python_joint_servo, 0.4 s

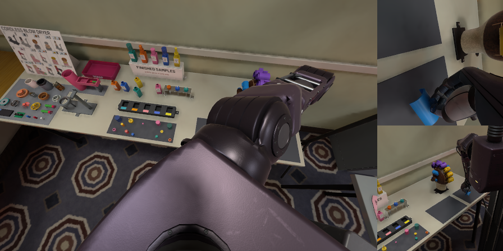R joints -42 70 -62 90 -20 -52 136, -87 -485 826, -53 -17 -83, 66 -70 -27, 0, tips 13 34 104, 20 47 105, 6 47 105, -8 33 49, -18 33 44. Torso joints 854. Base. Head -51 66. Camera 86 -50 1551, 26 -31 -91, -78 -63 0
arm.servo_j([-0.729, 1.223, -1.075, 1.566, -0.354, -0.911, 2.368])
arm.gripper.move(0.000)
arm.move_thumb(0.013, 0.034, 0.104)
arm.move_index(0.020, 0.047, 0.105)
arm.move_middle(0.006, 0.047, 0.105)
arm.move_ring(-0.008, 0.033, 0.049)
arm.move_little(-0.018, 0.033, 0.044)
torso.move(0.854)
base.move(0.000, 0.000, 0.000)
head.move(-0.891, 1.152)

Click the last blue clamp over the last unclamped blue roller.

arm.servo_j([-0.496, 1.303, -1.118, 1.616, 0.034, -0.823, 1.759])
arm.move_thumb(0.015, 0.053, 0.096)
arm.move_index(0.018, 0.038, 0.101)
arm.move_middle(0.004, 0.036, 0.100)
arm.move_ring(-0.009, 0.035, 0.047)
arm.move_little(-0.018, 0.034, 0.043)
head.move(-0.888, 1.150)
